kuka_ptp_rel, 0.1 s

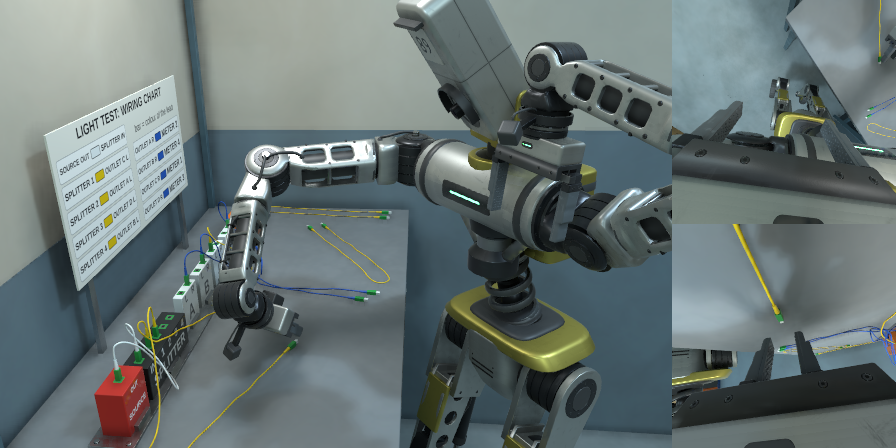R joints 91 27 -124 83 114 -101 21, 349 -234 50, -64 -35 -68, 48 -87 0, 30. L joints 152 57 -82 135 -27 100 -92, 158 176 387, 8 -5 -100, -1 -100 5, 110. Torso joints 449. Base. Camera 792 742 726, -46 -80 -39, -86 51 -3

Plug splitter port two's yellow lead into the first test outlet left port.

R: PTP_REL {A1 -0.94, A2 -0.80, A3 -0.16, A4 -1.24, A5 -0.28, A6 -0.20, A7 -0.60}
R: GRIP(22.3)
L: PTP_REL {A1 0.06, A2 -0.05, A3 0.04, A4 0.01, A5 0.07, A6 -0.02, A7 0.06}
